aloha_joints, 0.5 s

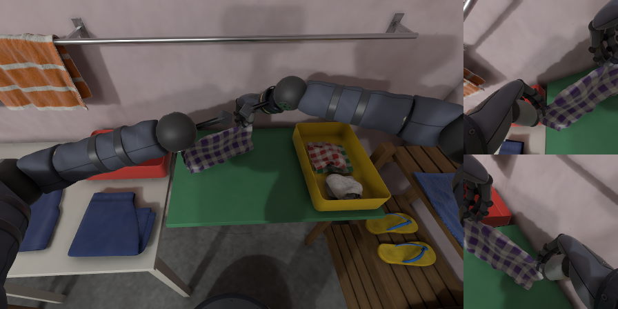R joints 85 33 -94 93 61 -43 40, 620 -33 971, 8 14 -99, 83 54 14, 0, tips 16 45 122, 21 57 126, 4 54 124, -12 51 122, -27 53 109. L joints 64 34 -73 118 26 -103 92, 537 123 971, 16 -1 -99, -91 -38 -14, 0, tips 16 -45 122, 22 -58 126, 4 -55 124, -13 -51 121, -27 -54 109. Torso joints 710. Base. Head 0 50. Camera 127 0 1416, 64 0 -77, 0 -100 0
[1.121, 0.600, -1.271, 2.065, 0.445, -1.796, 1.612, 0.00, 0.016, -0.045, 0.122, 0.022, -0.058, 0.126, 0.004, -0.055, 0.124, -0.013, -0.051, 0.121, -0.027, -0.054, 0.109, 1.479, 0.572, -1.633, 1.621, 1.071, -0.756, 0.695, 0.00, 0.016, 0.045, 0.122, 0.021, 0.057, 0.126, 0.004, 0.054, 0.124, -0.012, 0.051, 0.122, -0.027, 0.053, 0.109, 0.710, 0.000, 0.000, 0.000, 0.000, 0.874]

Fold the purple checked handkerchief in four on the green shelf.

[1.066, 0.589, -1.350, 2.088, 0.289, -1.811, 1.674, 0.00, 0.017, -0.055, 0.118, 0.020, -0.047, 0.122, 0.004, -0.053, 0.123, -0.013, -0.051, 0.121, -0.027, -0.054, 0.109, 1.383, 0.613, -1.618, 1.667, 0.898, -0.662, 0.773, 0.00, 0.017, 0.055, 0.118, 0.020, 0.046, 0.122, 0.005, 0.052, 0.123, -0.012, 0.050, 0.122, -0.027, 0.053, 0.109, 0.710, 0.000, 0.000, 0.000, 0.002, 0.874]
